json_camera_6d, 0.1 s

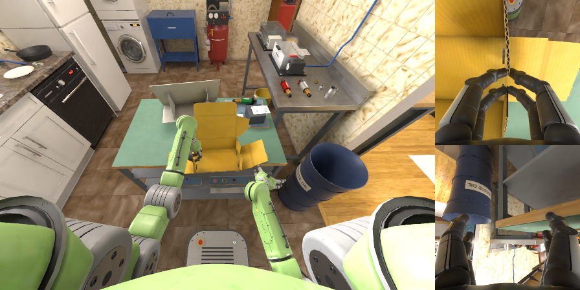R 280 160 783, 50 -11 86, -76 -53 38, 126, tips 18 -74 147, 18 74 146, -18 74 147, -18 -74 147. L -131 70 816, 0 62 79, -100 5 -4, 0, tips 18 7 146, 18 -7 146, -18 -7 145, -18 7 146. Base. Head 0 54. Camera 1558, 0 -58 -81
{"right": {"position": [0.280, 0.160, 0.783], "rotation": [-0.411, 0.844, 0.346, -0.761, -0.526, 0.379], "gripper": 0.126, "thumb": [0.018, -0.074, 0.147], "index": [0.018, 0.074, 0.146], "middle": [-0.018, 0.074, 0.147], "ring": [-0.018, -0.074, 0.147]}, "left": {"position": [-0.131, 0.070, 0.816], "rotation": [0.067, 0.784, -0.617, -0.998, 0.055, -0.038], "gripper": 0.000, "thumb": [0.018, 0.007, 0.146], "index": [0.018, -0.007, 0.146], "middle": [-0.018, -0.007, 0.145], "ring": [-0.018, 0.007, 0.146]}, "base": [0.000, 0.000, 0.000], "head": [0.001, 0.949]}

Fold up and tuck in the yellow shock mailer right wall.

{"right": {"position": [0.280, 0.160, 0.783], "rotation": [-0.411, 0.843, 0.345, -0.761, -0.526, 0.378], "gripper": 0.126, "thumb": [0.018, -0.074, 0.147], "index": [0.018, 0.074, 0.146], "middle": [-0.018, 0.074, 0.146], "ring": [-0.018, -0.075, 0.147]}, "left": {"position": [-0.123, 0.081, 0.829], "rotation": [0.067, 0.811, -0.582, -0.998, 0.051, -0.043], "gripper": 0.000, "thumb": [0.019, -0.004, 0.141], "index": [0.018, 0.009, 0.138], "middle": [-0.018, 0.008, 0.138], "ring": [-0.018, -0.009, 0.138]}, "base": [0.000, 0.000, 0.000], "head": [0.001, 0.949]}
